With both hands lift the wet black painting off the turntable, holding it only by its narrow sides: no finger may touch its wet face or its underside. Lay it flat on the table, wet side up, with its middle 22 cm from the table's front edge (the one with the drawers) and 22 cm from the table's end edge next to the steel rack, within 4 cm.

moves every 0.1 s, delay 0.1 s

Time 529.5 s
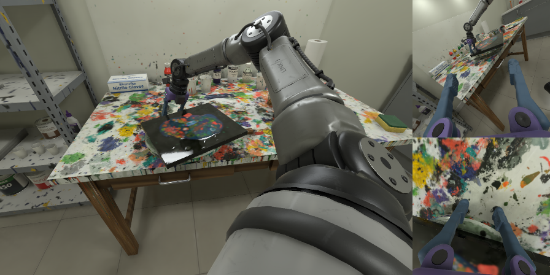C538 R458604415470595508582521553050e531522362 L394574295566507575573519435100e398599190

R486501487507486495500
R488500488507488496500
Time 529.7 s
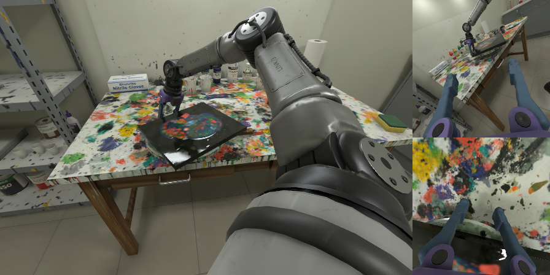C538 R455604412473596510577515562050e528520361 L394574295566507575573519435100e398599190

R490501489506489497500
R492501489505491497500
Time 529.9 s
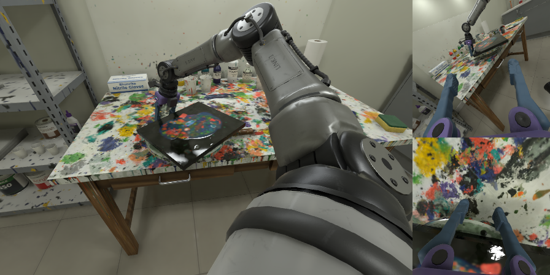C538 R452604410474596513571510569050e526518360 L394574295566507575573519435100e398599190

R495501491504493498500
R497500495503495499500
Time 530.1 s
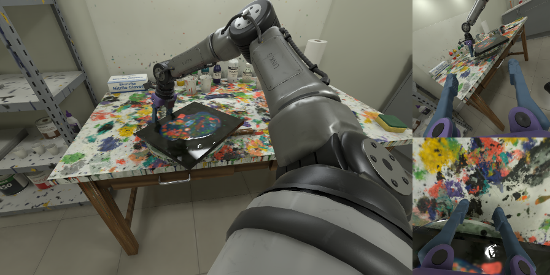C538 R451604408475596514567507574050e525517360 L394574295566507575573519435100e398599190

R497497499
R495489502501499500500
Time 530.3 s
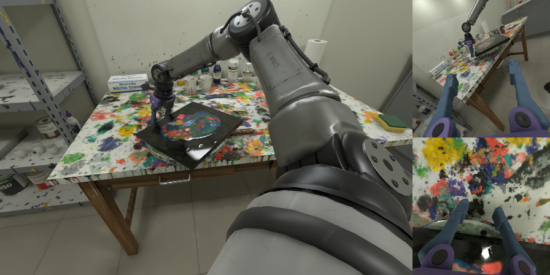C538 R450604407475596515566505575050e525517360 L394574295566507575573519434100e398599190

R494478505
R495469505
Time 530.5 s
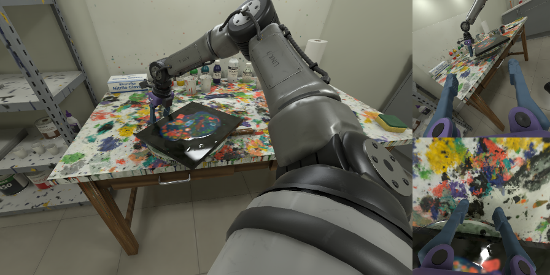C538 R449599408475596515566505575050e524515359 L394574295566507575573519434100e398599190

R496463503e505492497
R498468501e506495499
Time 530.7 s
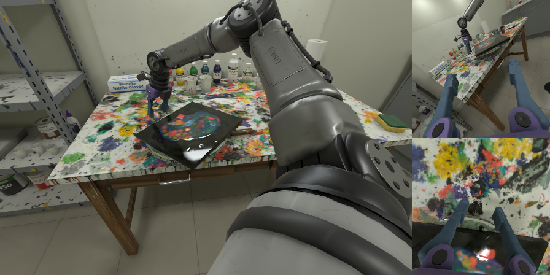C538 R448591409475596516566505575050e525513358 L394574295566507575573519434100e398599190

R499477502
R500488502
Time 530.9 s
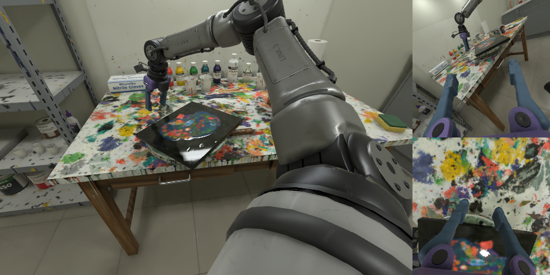C538 R448585410475596516566505575050e526512358 L394574295566507575573520435100e398599190

R500496500
hold
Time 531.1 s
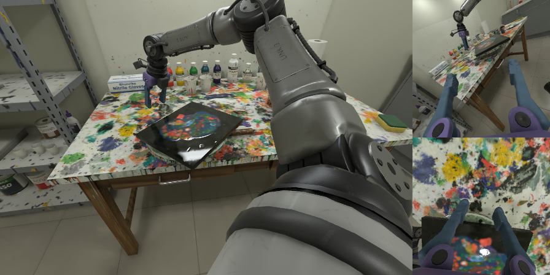C538 R448584410475596515566505575050e526512358 L394574295566507575573519435100e398599190

hold
R506499502499503502500 L505499504498499497500
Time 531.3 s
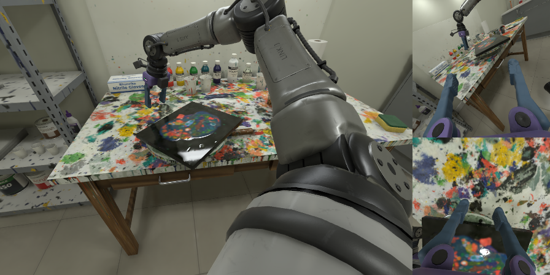C538 R448584410475596515566505575050e526512358 L394574295566507575573519435100e398599190

R513497504497508506500 L511498510495498492500
R523495506495513510500 L520496517491497487500
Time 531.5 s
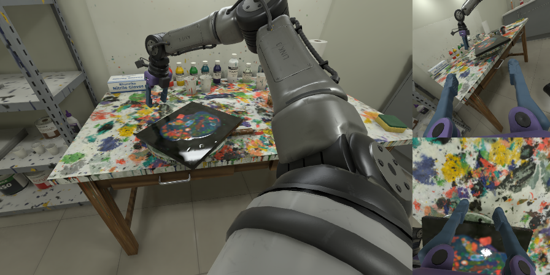C538 R451584410472595515570509571050e530512358 L397574297565506576575513435100e399600191

R531493508494518513500 L527495523487496483500
R536493509493520515500 L532495527485496480500
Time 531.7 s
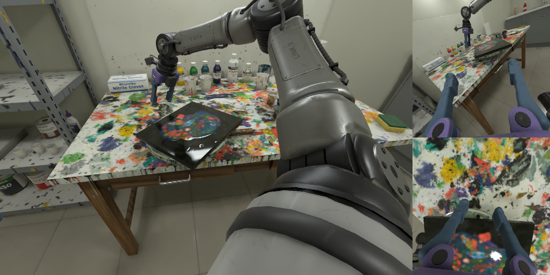C538 R458582412465592515577519560050e540512358 L403573302563505577577496437100e400601193

R537493510492521516500 L532495528485495478500
R538494511492522516500 L533496528485495478500
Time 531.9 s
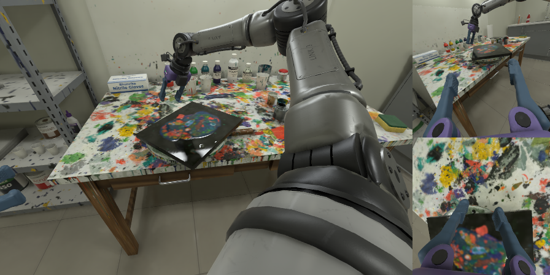C538 R466580414456588516583533546050e552515358 L410572308561504579577476441100e401601196

R539494511492522516500 L533498528485495478500
R539495511492522516500e551537490 L533499528484495478500
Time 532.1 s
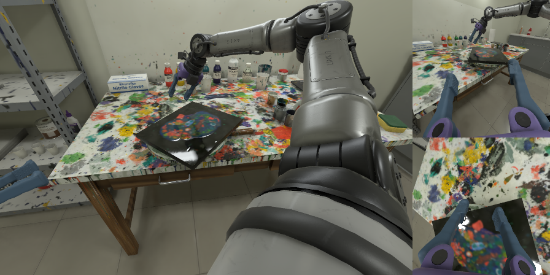C538 R475579417448583519584546529050e564520356 L417571315559503581573457448100e403601199

R538497510492521515500e548557489 L532500528484495479500e509501518
R535499509492520515500e538579488 L531501527485495479500
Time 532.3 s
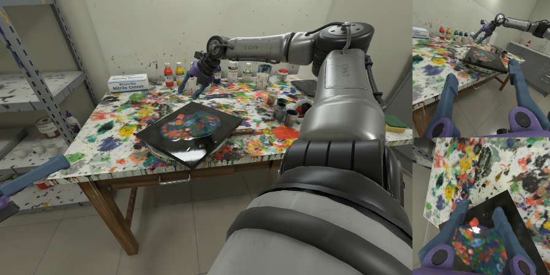C538 R483578419442578523581557512050e576533353 L425571321557504582567439457100e405601203

R534500510492520515500e524585485 L530503526486495479500
R536500511493521514500 L530505526485495480500
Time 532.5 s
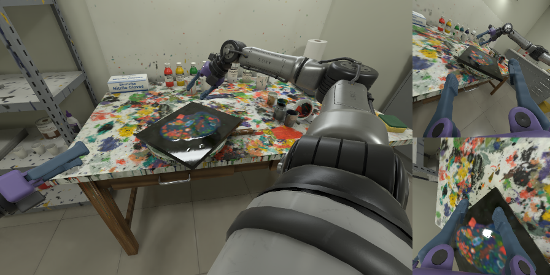C538 R490578421436572528574567496050e581553350 L431572327554504584557425466100e407602207

R540501512493522514500 L531506527485495479500
R539503512493521514500 L533506528485495478500
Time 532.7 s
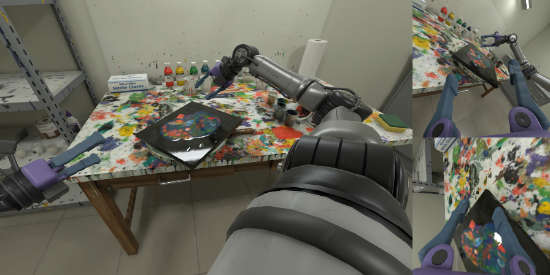C538 R499578423434566535564575481050e583566345 L438573333552505585545414478100e410601212

R536507511493519513500 L533509528484495478500
R526512508495514509500 L531509526485495479500
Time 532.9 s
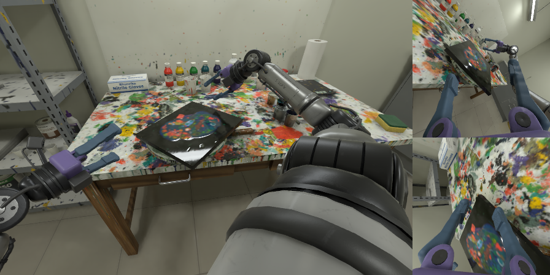C538 R507579426432561542552579468050e585575340 L446575340550507586530405490100e414601217

R516516505497508505500 L529508524486495480500
R507516502499504502500 L523508520488496484500
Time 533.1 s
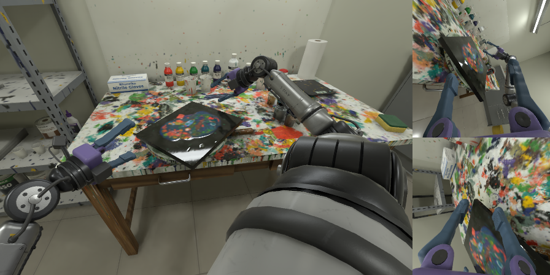C538 R510583427433559544546581463050e585579337 L453577345548509587515401501100e419601222

R502513501 L515505513492497489500
R500507500 L507503506496499495500e503498505
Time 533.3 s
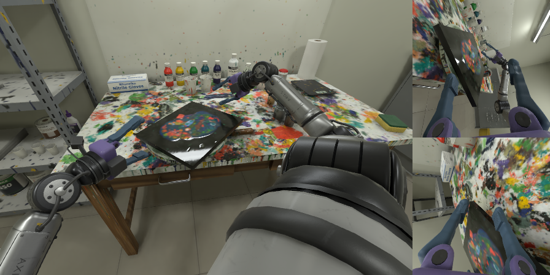C538 R511586427433559545545581462050e585580336 L456578348547510588506401508100e422601225

L502501502e497497502
L500500500500500500500
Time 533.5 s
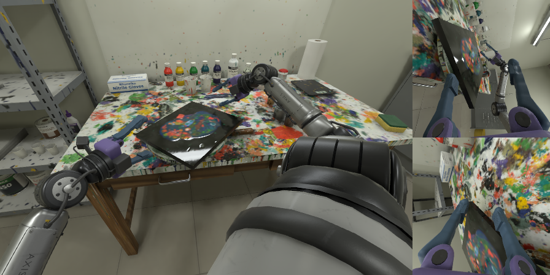C538 R511586427433559545545581462050e585580336 L457578349547511588505401509100e422600226

R500500500
hold
R499503498 L502503504e497496502
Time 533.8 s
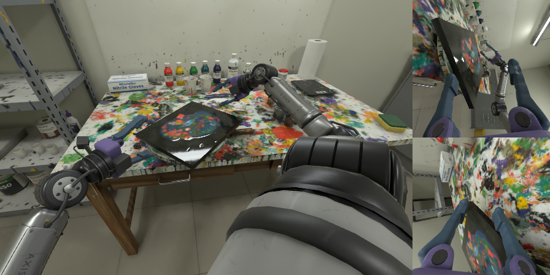C538 R511586427433559545545581462050e585580336 L457578349547510588505401509100e422600226

R497506495 L506507508e495492505
R495508493 L507508510e499493507
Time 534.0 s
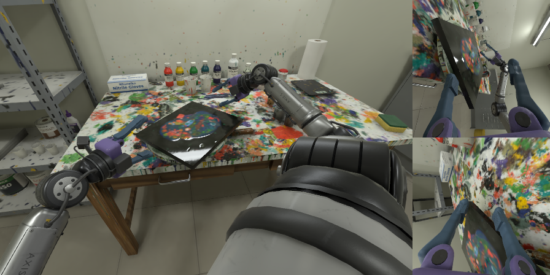C538 R510587426433559545545581462050e585581335 L458579350547510588505401509100e421598227

R494508493 L507507511e505496507
R495506494 L507505509e506497507
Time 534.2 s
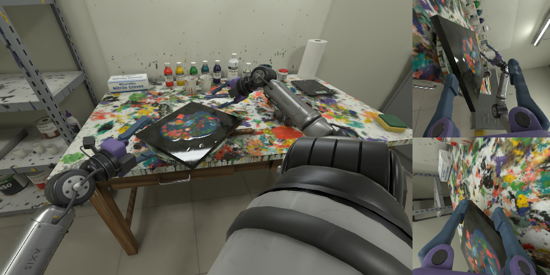C538 R509589425433559545545581462050e586582334 L460581352547510588505401509100e422597228

R496502494 L505502506
R496500493 L504500506
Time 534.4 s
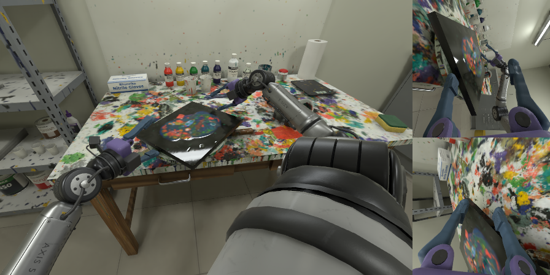C538 R508590423433559545545581462050e586583334 L461582354547510588505401509100e423597229

R495500493 L505500507
R495500493 L506500507
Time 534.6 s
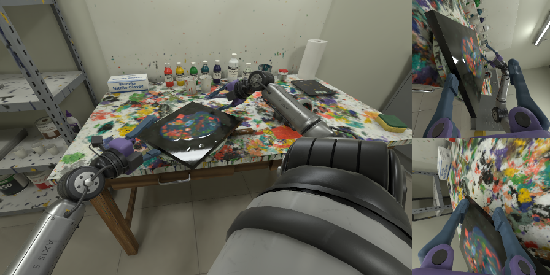C538 R507590422433559545545581462050e586583333 L462582356547510588505401509100e424596231

R495500493 L505500506
R493500492 L507500508
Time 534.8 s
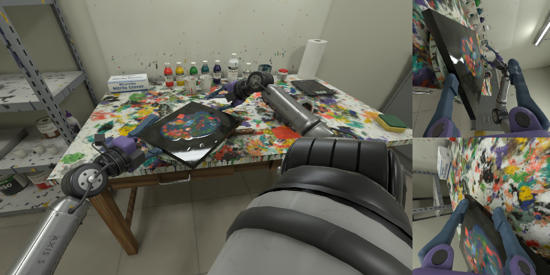C538 R507590421434559546545581463050e586584333 L462582357547511588506401510100e424595232

R493500491 L508500509
R492501490 L510500509
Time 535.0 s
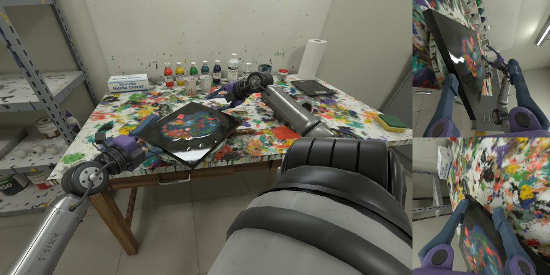C538 R506590420434559547546581463050e586584333 L463582358547513587506401511100e424594233

R491501490 L511500510
R491502489 L512500511
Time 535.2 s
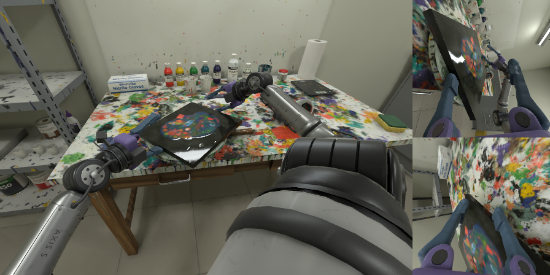C538 R505590419434559547546581464050e586584332 L463582358547514587507401512100e424594234

R491502489 L512500511e508496508
R491501490 L512499510e505496507
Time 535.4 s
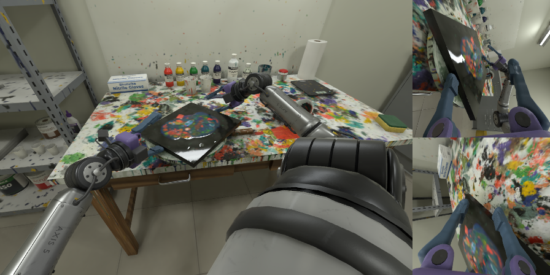C538 R505590418435559548547581464049e587584332 L463582360546515587508401513100e424592235

R492500492 L511498509e505497506
R494497493 L511495507e507499505
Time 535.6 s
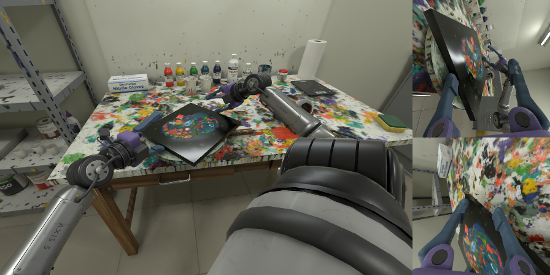C538 R504589417435559548547581464050e587584332 L464582361546515587508401513100e423590236

R495493494 L510491505
R495490495 L509487503
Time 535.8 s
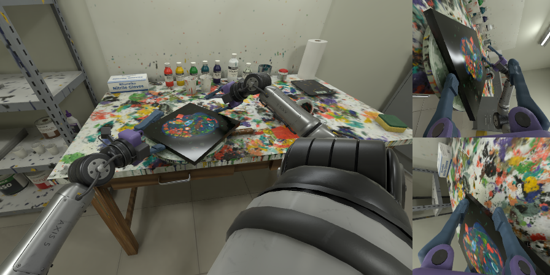C538 R504589417434559547546581464050e587584332 L465581361547515587508401513100e423590236

R496488496 L507485502
R497489496 L506486502
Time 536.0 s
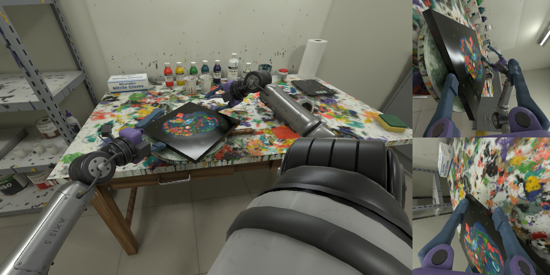C538 R503587416434559547546581463050e587583333 L465579361547514587507401512100e423589237

R497492497 L505489502
R497495497 L505493502
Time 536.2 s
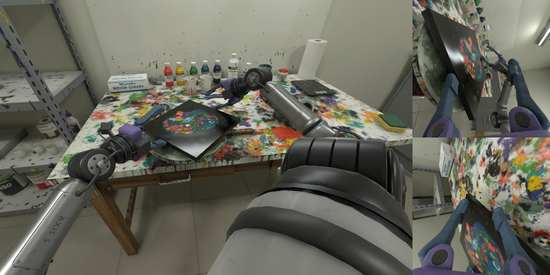C538 R503585416434559546546581463050e586582333 L465577361547513587507401511100e423588237

hold
hold
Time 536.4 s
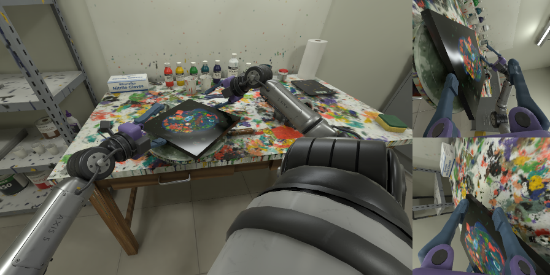C538 R503584416434559546546581463050e586582333 L466576362547513587507401511100e423588237

hold
R490499500499499501500 L497497502502498498500
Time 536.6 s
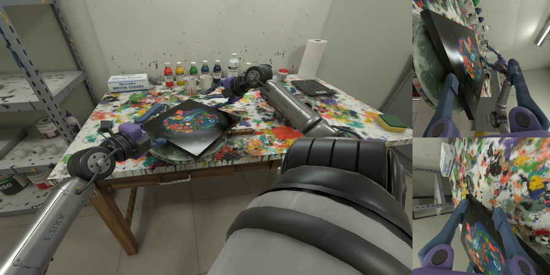C538 R503584416434559546546581463050e586582333 L466576362547513587506401511100e423588237

R481499502499498501500 L489497503502497498500
R468499505499497501500 L478498505502495499500
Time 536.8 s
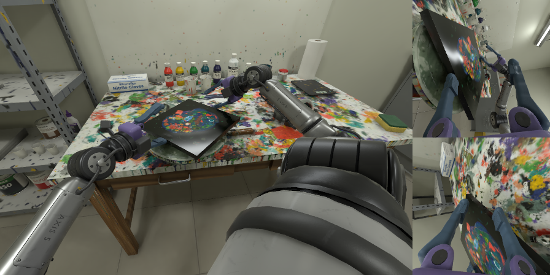C538 R500584417433559545546581463050e585581336 L464576362545512588506401511100e423589237

R459499508499496501500e489472526 L470498507502493499500
R458499508499496501500 L469498507501493499500
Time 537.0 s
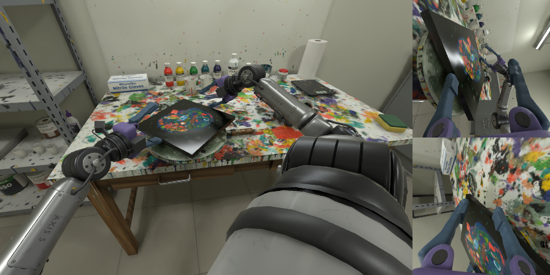C538 R493584419432559544547581464050e583575341 L458576363541512590506401511100e421588236

R461499507499496501500 L471498507501494499500
R464499507499497501500 L472498507502494499500
